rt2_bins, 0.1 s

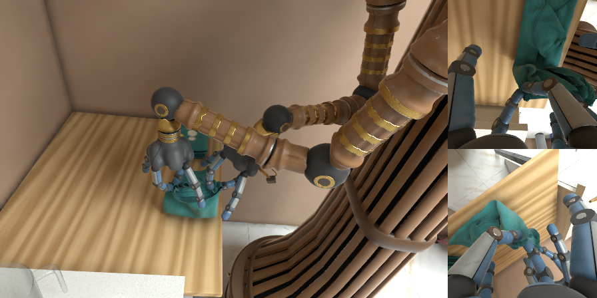R 433 74 168, 52 28 -80, 75 29 59, 3, tips 0 -12 175, 116 0 177, 0 10 174, -116 0 177. L 560 92 165, -5 3 -100, -50 -86 0, 0, tips 0 12 175, 116 0 177, 0 -8 173, -116 0 177. Camera 415 692 827, 1 -77 -63, -99 -10 12

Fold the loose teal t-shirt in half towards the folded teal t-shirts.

0 129 120 129 129 128 126 255 128 129 128 128 128 128 128 128 128 128 128 128 129 119 128 129 130 126 255 128 128 128 128 128 128 128 128 128 128 128 128
